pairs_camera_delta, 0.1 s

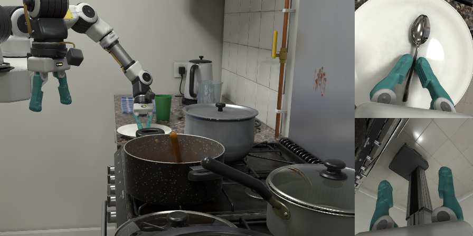R -253 -32 857, -3 97 22, -44 19 -88, 72. L -122 38 1567, 7 94 -34, -99 1 -16, 5. Camera 411, 2 -97 -22

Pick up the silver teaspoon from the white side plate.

R: position x=+0 y=+0 z=+0 | L: position x=+0 y=-2 z=-1 rotation rx=+0.5 ry=+0.1 rz=-0.5 grip=-3
